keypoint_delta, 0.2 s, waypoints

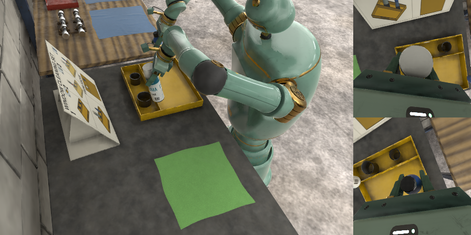R -57 692 1076, -42 91 -7, -19 0 98, 39. L -65 682 813, -45 89 1, 3 0 100, 52. Base. Camera 1686, 5 75 66, 100 -7 0

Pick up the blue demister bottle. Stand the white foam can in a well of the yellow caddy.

R500500500499499510502499490 L472501520498499492497500512 B500500500
